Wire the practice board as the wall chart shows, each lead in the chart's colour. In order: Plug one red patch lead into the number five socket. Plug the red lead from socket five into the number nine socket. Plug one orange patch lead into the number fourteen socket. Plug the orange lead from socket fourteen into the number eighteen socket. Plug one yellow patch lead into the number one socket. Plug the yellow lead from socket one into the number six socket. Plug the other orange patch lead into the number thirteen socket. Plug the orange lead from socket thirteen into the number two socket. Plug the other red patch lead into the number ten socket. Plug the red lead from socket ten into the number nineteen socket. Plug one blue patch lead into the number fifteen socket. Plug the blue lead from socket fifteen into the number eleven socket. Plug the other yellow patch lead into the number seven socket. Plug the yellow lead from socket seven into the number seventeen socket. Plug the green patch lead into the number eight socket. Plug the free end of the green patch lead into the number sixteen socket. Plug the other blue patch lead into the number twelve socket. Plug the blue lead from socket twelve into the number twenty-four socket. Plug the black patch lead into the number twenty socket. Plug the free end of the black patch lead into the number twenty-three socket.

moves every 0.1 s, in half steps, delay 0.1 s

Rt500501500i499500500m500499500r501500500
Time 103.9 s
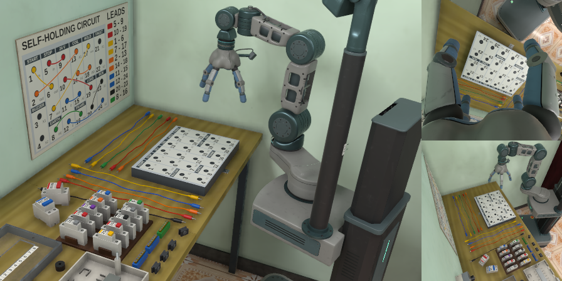C528 R519660646500600500436500423161t500407658i593500658m500593658r407500658e578603606

Rt500510501i498500500m500498500r502500500
Rt500531506i478500506m500481505r522500506
Rt500539506m500480506
Rt500539502i478500505m500480505r522500505
Rt500538496i478500503m500486502r522500503
Rt500537492i478500502r522500502
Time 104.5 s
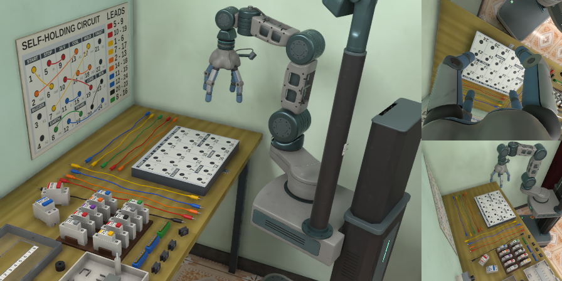C528 R519660646500600500436500423104t500451663i571500663m500573663r429500663e578603606

Rt500535488i478500501m500493500r522500501
Rt500533483i478500499m500493499r522500499
Rt500529482i478500498m500493499r522500498
Rt500524483i479500496m500493499r521500496
Rt500520485i481500496m500493499r519500496
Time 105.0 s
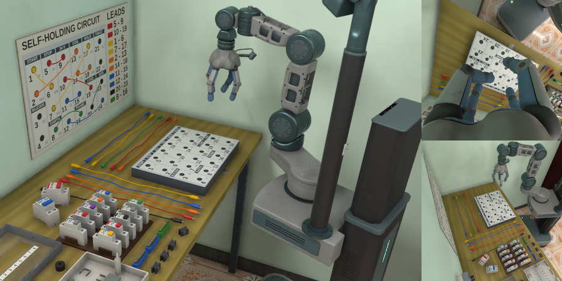C528 R519660646500600500436500423039t500503642i539500664m500561663r461500664e578603606

Rt500518485i486500495m500493498r514500495
Rt500516485i490500495m500494498r510500495
R500494500t500510490i494500497m500494498r506500497
R500480500m500493498e500482500
R500464500m500493498e500464500
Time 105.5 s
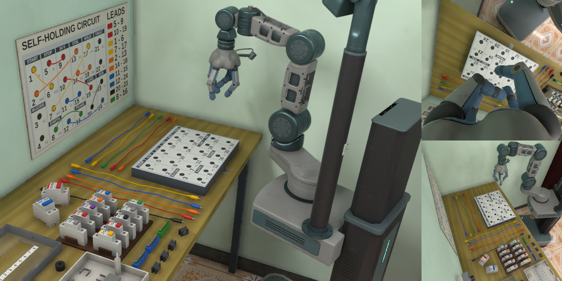C528 R519659646500600500436500423006t500527622i521500658m500552660r479500658e578602606

R500452500m500494498e500454500
R500448500e500456500
R500450500m500498499e498458499
R500462500e500458500
R500480500e500464500
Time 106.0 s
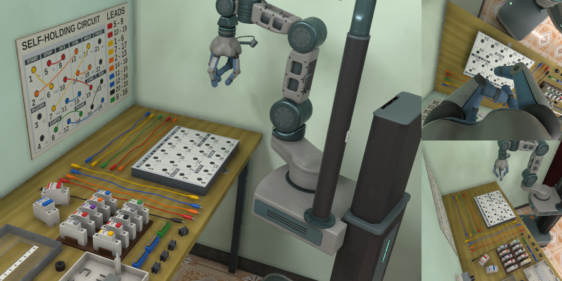C528 R518646646500600500436500423000t500528621i520500658m500545658r480500658e578591606

Re500482500
hold
hold
hold
hold
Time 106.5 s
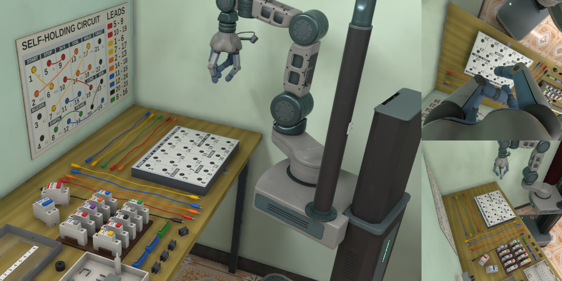C528 R518645646500600500436500423000t500528621i520500658m500545658r480500658e578588606

B503500505
B511500519
R498500499 B521501537
B530501552
B535502560
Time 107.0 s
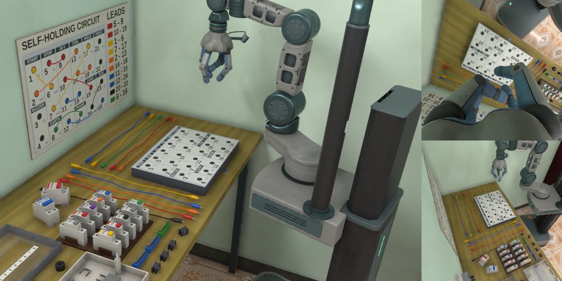C528 R504645642500600500444500417000t500528621i520500658m500545658r480500658e567588608

R498500499 B537502564
B536502561
B531502552
R502498501 B523501539
B513501521
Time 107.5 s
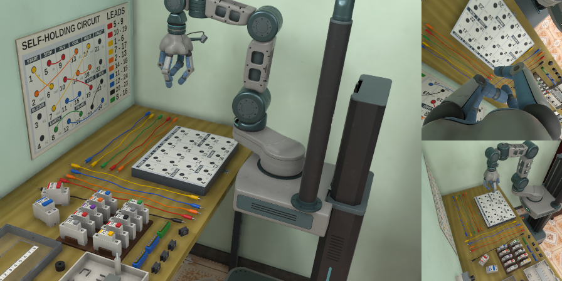C528 R473645629500600500463500407000t500528621i520500658m500545658r480500658e542588610

R504498501
R503500503
hold
hold
hold
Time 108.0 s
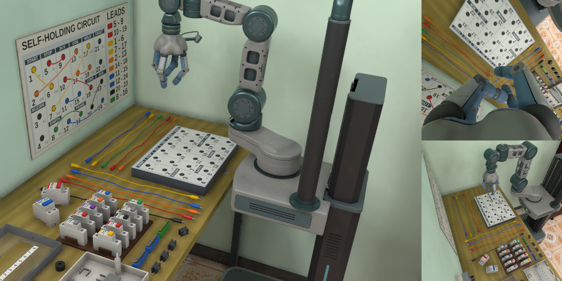C528 R472645629500600500464500407000t500528621i520500658m500545658r480500658e541588610

hold
R489512495 B500500500
R473528491499500498500
R453548483
R436564477499500496500
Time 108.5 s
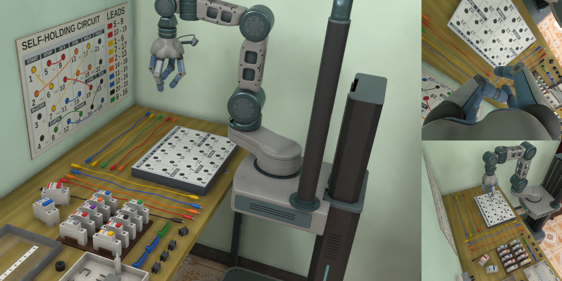C528 R467650627501600499463500407000t500528621i520500658m500545658r480500658e536588610

R425578472499500496500
R417584470499500496500
R417586470499500498500
R417586470497500497500
R418586468497500497500
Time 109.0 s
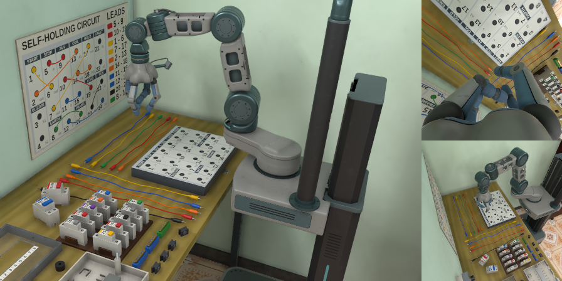C528 R446672619507600497464500407000t500528621i520500658m500545658r480500658e511592610

R415588469499500498500
R417588470499500498500
R423590471499500498500
R434592476499500498500
R449588482499500498500
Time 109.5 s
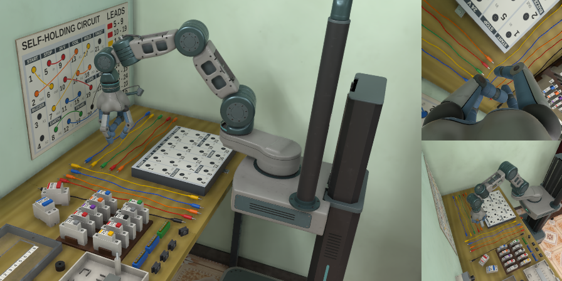C528 R426696611512599496464500407000t500528621i520500658m500545658r480500658e485606607

R468568489
R483546493500500500500
R494522498
hold
hold
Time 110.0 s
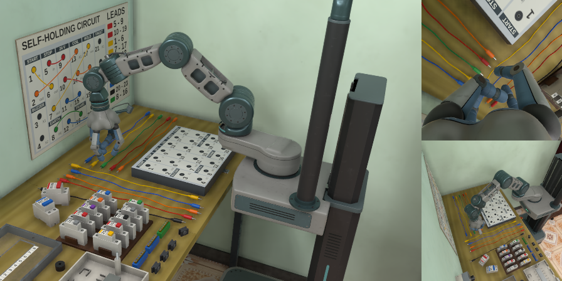C528 R421707610513599495464500407000t500528621i520500658m500545658r480500658e478612606

hold
hold
R503510513503498497500
R507520527506496493500
R511532538509494490500
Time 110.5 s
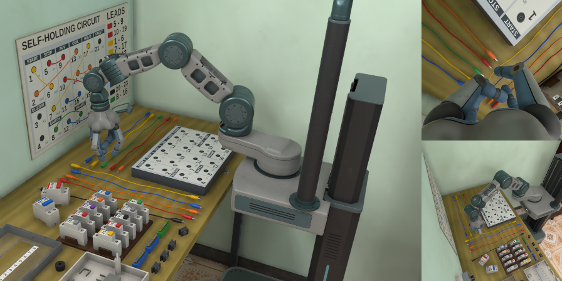C528 R422709612515599497465503406000t500528621i520500658m500545658r480500658e477614607

R512538542509494488500
R509540529506496491500
R505540514
R503534505502500499500
R502530501
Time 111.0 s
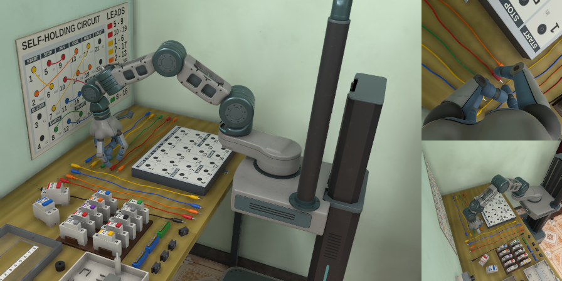C528 R424719619521598502468509406000t500528621i520500658m500545658r480500658e473621608

R498524499
R500518500
R500512500
R500508500
hold
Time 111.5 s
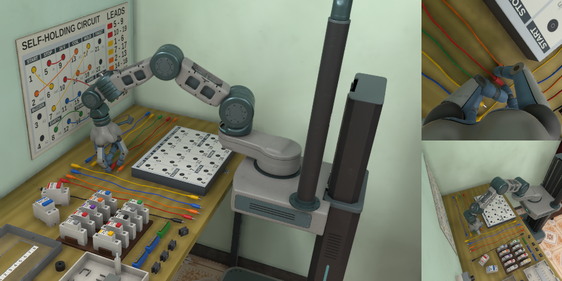C528 R424723619521598503468509406000t500528621i520500658m500544657r480500658e471623607

Rm500502500
hold
Rm500503500
Ri491500500r509500500
Ri487500496m500495500r513500496
Ri486500495m500491501r514500495
Ri488500495m500490502r512500495
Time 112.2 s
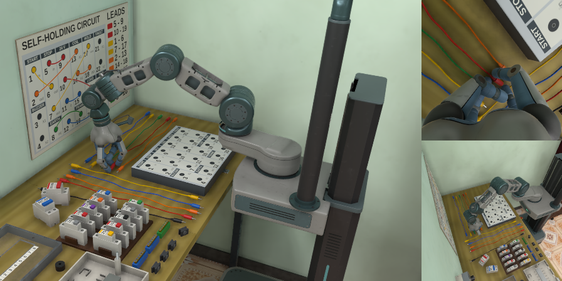C528 R424723619521598502468509406000t500528621i511500656m500544657r489500656e471623608

Ri484500492m500491502r515500492
Ri484500491m500489500r516500491
Rm500488498
Rm500488496
Rm500491497
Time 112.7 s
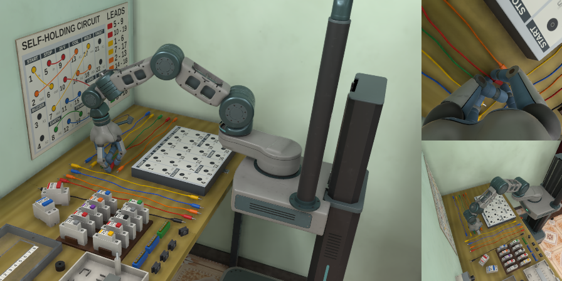C528 R424723618521598502468509406000t500528621i510500656m500542660r490500656e471623608

Rm500494497
hold
hold
hold
Ri508500500m500500501r492500500
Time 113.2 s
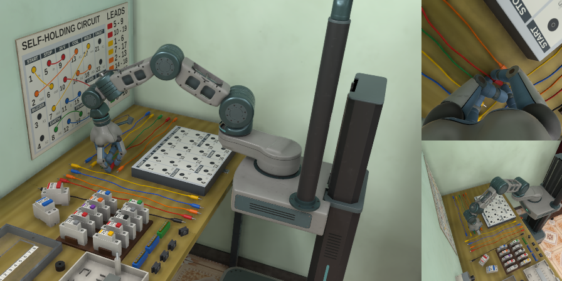C528 R424723619521598502468509406000t500528621i510500656m500543658r490500656e471623608

hold
Ri508500500r492500500
Ri508500500r492500500
hold
Ri503500500m500499500r497500500
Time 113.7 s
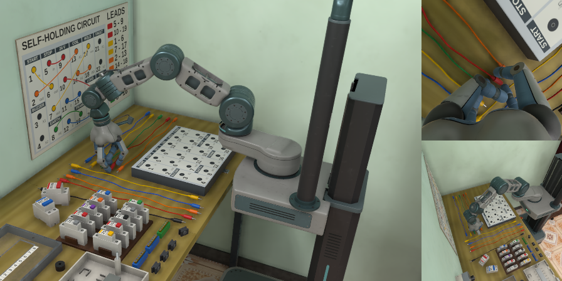C528 R424723619521598502468509406000t500528621i520500656m500543658r480500656e471623608

hold
Ri499500500
hold
Rr501500500
Rm500499500
Rm500499499
R502502501
R502490501502500501500
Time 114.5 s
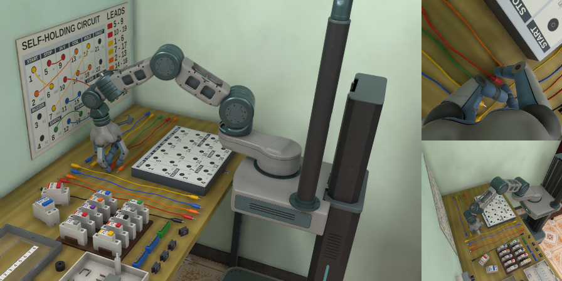C528 R424723619521598502468509406000t500528621i520500656m500543658r480500656e471623608

R500474500499500504500m500499500
R500450494497502505500m500500501
R497434487494504507500i500500501m500502501r500500501
R491436471492504508500m500502500
R489450462492506508500i500500501r500500501
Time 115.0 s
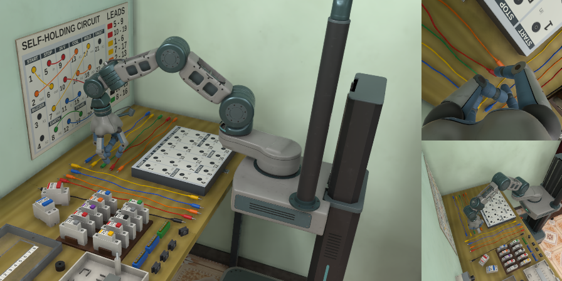C528 R423711616515599498466504406000t500528621i520500656m500543658r480500656e477614608

R489472464i500500501m500502500
R491488473497504503500m500501500
R494498484
hold
hold
